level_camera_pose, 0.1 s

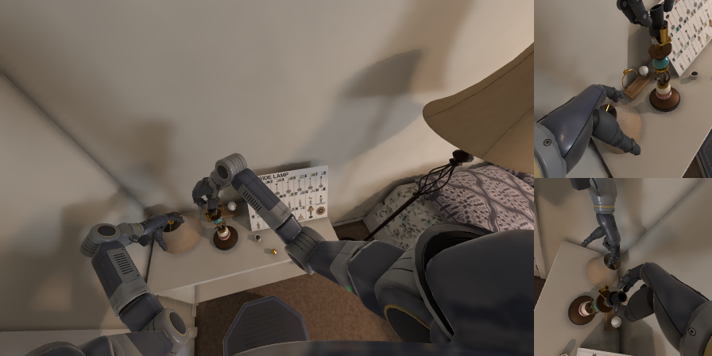R -210 569 343, 1 100 0, -98 1 18, 29, tips 15 25 125, 24 68 126, 7 69 125, -10 41 65, -21 40 59. L -369 678 277, 20 98 -4, -21 0 -98, 96, tips 14 10 124, 24 -103 125, 6 -104 125, -10 -40 66, -22 -39 60. Base. Camera 901, 0 77 64, 100 0 0
R447642336501600500402501518029t500500500i500500500m500500500r500500500l500500500 L408669319520598496479500402096t500500500i500500500m500500500r500500500l500500500 B500500500

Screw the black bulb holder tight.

R447642336500600500402500478030m500501500r500500501l500499501 L408670319t500499501m500500501r500500499l501500499
